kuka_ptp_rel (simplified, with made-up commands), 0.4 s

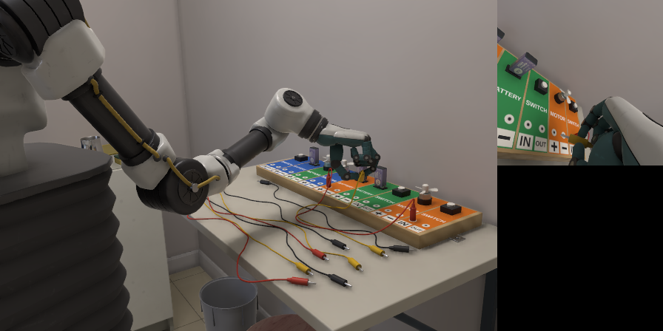R joints 29 4 75 -47 -77 42, 556 -401 963, -5 -42 -91, 65 -70 29, 1, tips 18 34 106, 19 56 108, 7 45 65, -10 42 58, -21 41 52. Torso joints 412. Base. Camera -292 -756 1261, 76 59 -28, 60 -80 -5

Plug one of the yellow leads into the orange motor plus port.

PTP_REL {A1 2.68, A2 2.73, A3 -10.14, A4 -5.38, A5 8.75, A6 -16.73}
GRIP(0.4)
SET_thumb({thumb_x -0.4, thumb_y 1.2, thumb_z -0.6})
SET_index({index_x -0.1, index_y -1.7, index_z -1.1})
SET_middle({middle_x 0.0, middle_y 0.0, middle_z -0.9})
SET_little({little_x -0.4, little_y 1.0, little_z -1.0})
